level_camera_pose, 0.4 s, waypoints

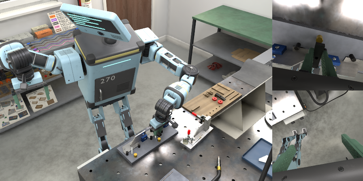R -451 700 884, 0 100 0, -88 0 -48, 110. L 97 1049 1032, -12 98 14, -77 0 -64, 19. Base. Camera 1125, -1 59 80, 100 2 0
R387675471500600500412500452110 L524762508488598514423500436019 B500500500

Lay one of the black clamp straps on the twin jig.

L524765508488598514423500436000
